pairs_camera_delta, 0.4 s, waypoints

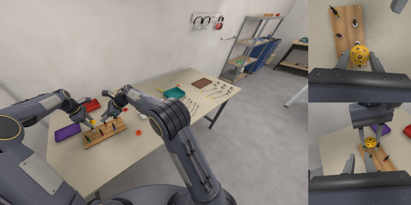R -292 88 595, -74 62 27, -26 -63 73, 24. L -394 125 650, 24 66 71, 40 60 -70, 48. Base. Camera 703, 0 -76 -66

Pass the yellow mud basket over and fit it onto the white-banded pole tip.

R: position x=+0 y=+0 z=+0 rotation rx=-0.1 ry=+0.0 rz=-0.1 | L: position x=-55 y=-7 z=+49 rotation rx=+0.4 ry=-13.0 rz=-11.2 grip=-10 | base forward=+0 left=+0 turn_left=+0.0
